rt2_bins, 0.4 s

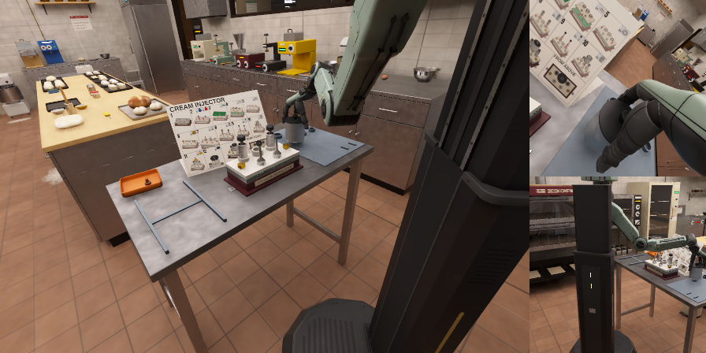R 267 -664 120, 0 0 -100, 75 -66 0, 115, tips 19 -13 147, 31 125 149, 8 126 150, -13 48 80. Base. Camera 211 472 535, 16 -83 -53, -99 -15 -6

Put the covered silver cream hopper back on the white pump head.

0 128 128 128 128 128 128 19 128 134 129 128 122 128 128 122 128 128 128 128 128 128 128
